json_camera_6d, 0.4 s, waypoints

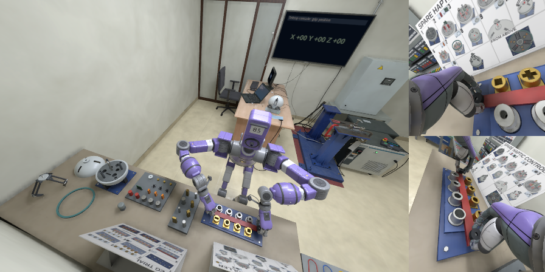R 31 468 935, -6 77 63, 58 55 -61, 22, tips 14 28 124, 24 65 125, 6 65 124, -10 40 60. L 323 543 867, -5 78 63, -7 -63 77, 22, tips 16 -29 123, 23 -66 125, 6 -67 125, -10 -41 60. Base. Camera 1000, 6 -77 -63
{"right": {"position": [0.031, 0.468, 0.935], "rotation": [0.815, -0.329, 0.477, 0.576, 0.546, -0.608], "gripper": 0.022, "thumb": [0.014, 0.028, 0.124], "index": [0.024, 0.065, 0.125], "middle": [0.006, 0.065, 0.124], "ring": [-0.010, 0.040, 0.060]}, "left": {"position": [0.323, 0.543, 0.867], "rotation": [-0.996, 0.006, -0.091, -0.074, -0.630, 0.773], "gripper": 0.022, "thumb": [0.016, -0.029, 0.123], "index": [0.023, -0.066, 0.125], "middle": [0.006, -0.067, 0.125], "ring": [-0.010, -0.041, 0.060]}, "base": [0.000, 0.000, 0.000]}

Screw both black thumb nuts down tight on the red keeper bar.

{"right": {"position": [0.032, 0.467, 0.934], "rotation": [0.991, 0.120, -0.051, -0.116, 0.623, -0.773], "gripper": 0.007, "thumb": [0.017, 0.047, 0.118], "index": [0.022, 0.057, 0.122], "middle": [0.005, 0.057, 0.121], "ring": [-0.010, 0.041, 0.057]}, "left": {"position": [0.323, 0.543, 0.867], "rotation": [-0.794, -0.420, 0.440, 0.605, -0.480, 0.635], "gripper": 0.007, "thumb": [0.016, -0.047, 0.118], "index": [0.022, -0.057, 0.123], "middle": [0.005, -0.057, 0.122], "ring": [-0.010, -0.042, 0.057]}, "base": [0.000, 0.000, 0.000]}
